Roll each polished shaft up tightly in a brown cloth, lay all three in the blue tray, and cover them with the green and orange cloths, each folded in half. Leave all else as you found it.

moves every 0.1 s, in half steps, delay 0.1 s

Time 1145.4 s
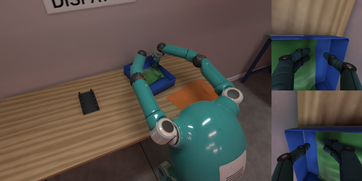C547 R540725547477591533551541424035t500473645i512526646m488525646e613671482 L502726521477592533449460576035t500527645i512475647m488475647e507667427

L499496502
R499498502 L499496502
R499496502
L499498502
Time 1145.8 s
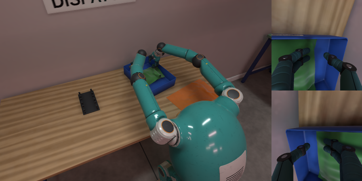C547 R539725547477591533551541424036t500473645i512526646m488526647e612671482 L502725521477591533449460576036t500527645i512474647m488474647e507667427

hold
hold
hold
R500492500 L500492500
R501484498 L500484500
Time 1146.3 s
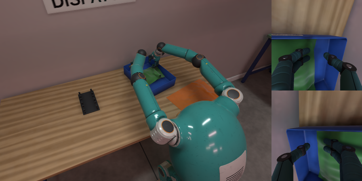C547 R539724547477591533551541424036t500473645i512526646m488526647e611671482 L502725521477591533449460576036t500527645i512474647m488474647e507667427

R501476498 L501476498
R500472500 L501472498
R498468499 L501466498
R500464497498500499500 L503464500498500499500
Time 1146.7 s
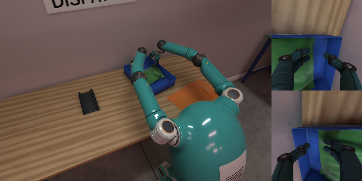C547 R539718547477591533551541424036t500473645i512526646m488526647e611668481 L502718521477591533449460576036t500527645i512474647m488474647e508664427

R502462494497500497500 L505462497497500497500
R504460490495500496500 L510460495495500496500
R505458486495500496500 L515456489495500496500
R507456480495500496500 L520458486494500498500
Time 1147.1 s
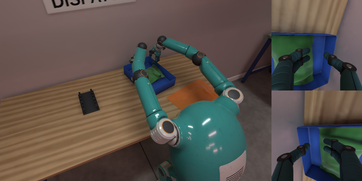C547 R540710545479593531552538424036t500473645i512526646m488526647e610665480 L503711520479593531448463577036t500527645i512474647m488474647e510661427

R511456472494500495500 L523456480493500496500
R513456467493500496500 L528458477493500496500
R515462465493502496500e518464497 L530460475494500495500
R515464465494502495500e517468496 L530464475494500495500
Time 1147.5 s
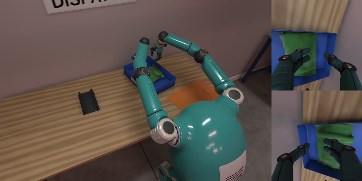C547 R542701539481594527553533422036t500473645i512526646m488526647e612659480 L509702516481594527447467578036t500527645i512474647m488474647e512656426

R516468466492500493500e515476498 L527466473493500496500
R516472466491500495500 L527472473491500495500
R518474465491500495500 L528474471492500493500
R519478463491500495500 L529478470491500495500
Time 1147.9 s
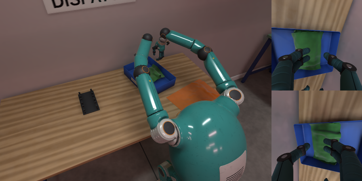C547 R546694530486597521554526420036t500473645i512526646m488526647e617652479 L516694509486597521446474580036t500527645i512474647m488474647e511650423

R519478463493500496500 L526478470493500496500
R519480463494500495500 L528480468494500495500
R519484466494500495500 L525482469494500495500
R516488466493500496500 L522486472493500496500
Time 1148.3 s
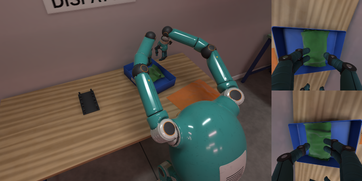C547 R550689522489598517555520419036t500473645i512526646m488526647e622649479 L522690502489598517445480581036t500527645i512474647m488474647e509645421

R517490472494500498500 L521490476494500498500
R514492475495500496500e514486496 L521492479495500496500
R513494479495500496500 L516494479495500496500e497486492
R510496482 L512496484e498488493
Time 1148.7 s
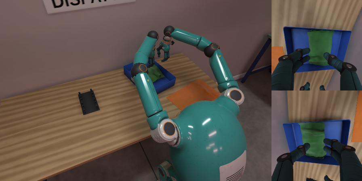C547 R554688517491599513556516418036t500473645i512526646m488526647e625647479 L526688497491599513444484581036t500527645i512474647m488474647e508643419

R506498490 L507496492
L503502497
hold
hold
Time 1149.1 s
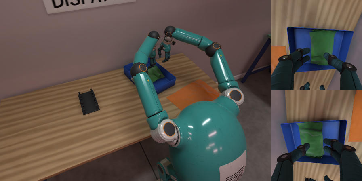C547 R555687515491599513556515418036t500473645i512526646m488526647e626646479 L527688496491599513444485582036t500527645i512474647m488474647e508642418

hold
B499497495
R500500500 B497492485
B494485474
B492479465
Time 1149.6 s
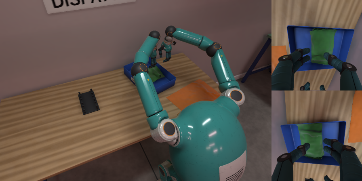C547 R560687517492599513553515417036t500473645i512526646m488526647e634646478 L532688498492599513446485583036t500527645i512474647m488474647e513642422

B490474457
B488471450
B486468445
B486467442
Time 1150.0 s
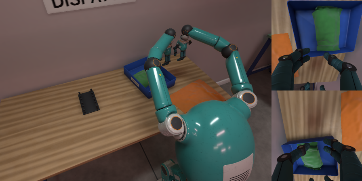C547 R595687521494599514542515410036t500473645i512526646m488526647e664646472 L564688507494599514458485590036t500527645i512474647m488474647e536642435

B486466440
B486466440
B486467443
B487470448
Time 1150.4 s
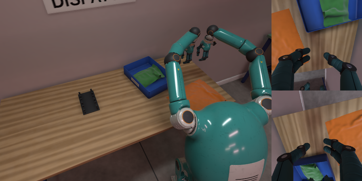C547 R640687520496599515525515404036t500473645i512526646m488526647e699646460 L607688511496599515475485596036t500527645i512474647m488474647e566642445

B489474455
B491478462
B493483470
B496489480
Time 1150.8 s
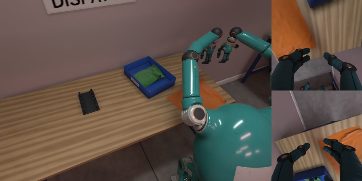C547 R671687514498599515512516402036t500473645i512526646m488526647e720646447 L638688509498599515488485598036t500527645i512474647m488474647e587642449

B499495491
R496500502498500499500
hold
hold
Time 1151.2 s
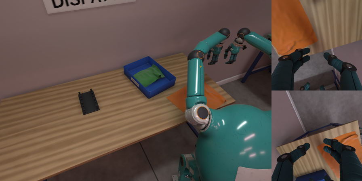C547 R677687512499599515510515402036t500473645i512526646m488526647e722647446 L643688509498599515490485598036t500527645i512474647m488474647e590642450

hold
R499500492500504500500t500498500i500502500m500502500 L495500496500502500500t500502500i500498500m500498500
R495502485500506500500 L488502492500506500500
R492502479499508502500 L482502490497510500500
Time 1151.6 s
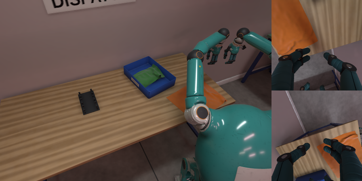C547 R677687511499599515508515401037t500472645i512527646m488527647e723646446 L643688508499599515491485598037t500528646i512474647m488474647e587642450

R490502475497510500500 L481502486497510500500
R490502469497512500500 L479502484497512500500
R489502467497514500500 L478502483497514500500
R486504464497516500500 L475504483497516500500
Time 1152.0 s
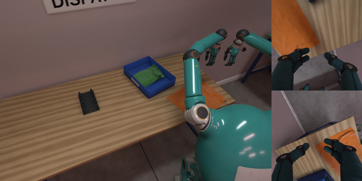C547 R675688505500599513500513401039t500471645i512528646m488528647e726645444 L638689505500599513500487599039t500529646i512472647m488472647e581641449

R485506460497516500500 L474504485497516500500
R485506457497518500500e509488489 L474504485497518500500
R484504454497520500500e508484488 L474506485497520500500
R483506453496520502500 L472508483497520500500
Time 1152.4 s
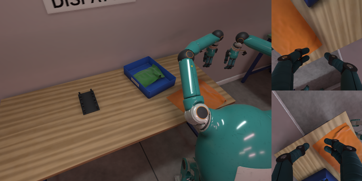C547 R672689496502599512487512402039t500471645i512528646m488528647e728643442 L633690501501599512513488598039t500529646i512472647m488472647e572641449

R481508452496522502500 L474506485497520500500
R483510450496522502500 L472510486494522500500
R481508449496522502500 L474510487496524502500
R478510449497524500500 L477510487496524502500
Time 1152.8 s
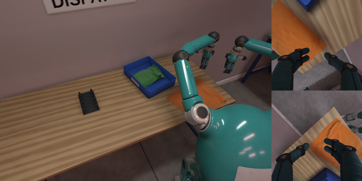C547 R668691486502600509471509405039t500471645i512528646m488528647e729642441 L627691498502600509529491595039t500529646i512472647m488472647e565642448

R476512449497524500500e495486493 L478510489497524500500
R476514449496524502500 L479514487497524500500
R473514449496524502500 L482514487497524500500
R473514449496524502500 L486514488497524503500
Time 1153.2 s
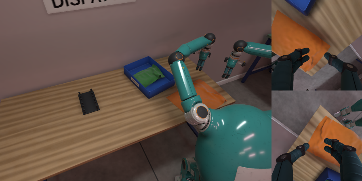C547 R663693476503600507456508410039t500471645i512528646m488528647e729640440 L623694496503600506544493590039t500529646i512472647m488472647e561644447

R471516451497524503500 L486518488497524503500
R472518454497524503500 L486518488496524502500
R470518455496524502500e483486498 L488518489497524500500
R472518456497524500500 L489518488499522502500
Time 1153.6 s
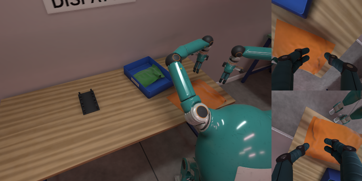C547 R656697464503600504439505421039t500471645i512528646m488528647e726637440 L619698493502600503561496579039t500529646i512472647m488472647e557647447

R472518459499522502500 L491518486499522502500
R472520462497520503500 L492518488499520502500
R472520465497518503500 L494520489499518502500
R472518468499516502500 L495520488499518502500
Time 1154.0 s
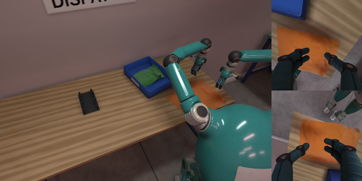C547 R650701455502600502427503432039t500471645i512528646m488528647e721636440 L617702490502600502573497568039t500529646i512472647m488472647e554649447

R475518470499516502500 L495518488499516502500
R478518473499516502500 L498518487499514502500e497502500
R479516476499514502500 L498518487499514502500e497502500
R482514478499512502500 L498514490499512502500e496502499
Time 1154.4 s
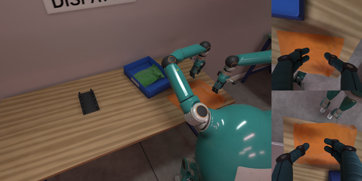C547 R645705449501600501419502441039t500471645i512528646m488528647e717635441 L617706487501600501581499559039t500529646i512472647m488472647e552650446

R483514480499510502500 L497514492499510502500
R485512484499508502500 L499512492499510502500
R488510489499508502500 L500510494500508500500
R494506495 L500506497
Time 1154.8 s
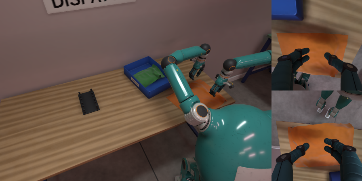C547 R641708445501600500415501448039t500471645i512528646m488528647e714635442 L616709485500600500585500552039t500529646i512472647m488472647e552651446

hold
hold
R500502500 L498502499
R500506500 L498506499
R500510500 L498510499499500502500
